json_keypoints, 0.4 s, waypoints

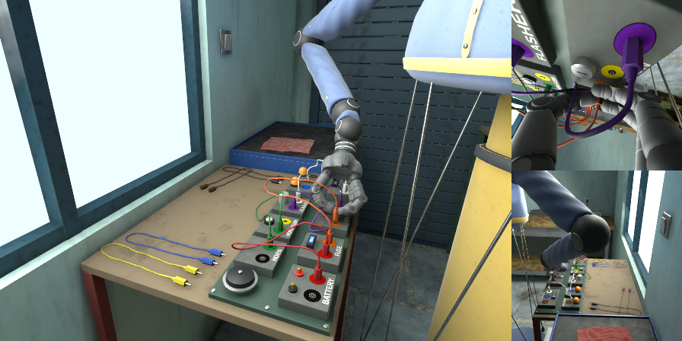R 320 -106 60, 33 64 -69, -94 31 -16, 0, tips 0 -9 159, 15 1 158, -15 18 162. Base. Camera 600 581 453, -10 -93 -36, -99 10 1
{"arm": {"points": [280.0, -183.4, 143.0, 329.4, -109.6, 61.7, 310.7, -103.3, 58.4], "thumb": [0.0, -9.3, 159.2], "index": [15.2, 1.2, 157.5], "middle": [-15.2, 18.0, 162.3]}, "base": [0.0, 0.0, 0.000]}

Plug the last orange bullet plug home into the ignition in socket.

{"arm": {"points": [278.2, -182.7, 141.4, 327.9, -109.0, 60.1, 308.7, -102.6, 56.8], "thumb": [0.0, 1.9, 152.2], "index": [15.2, -2.0, 155.5], "middle": [-15.2, 3.2, 155.3]}}
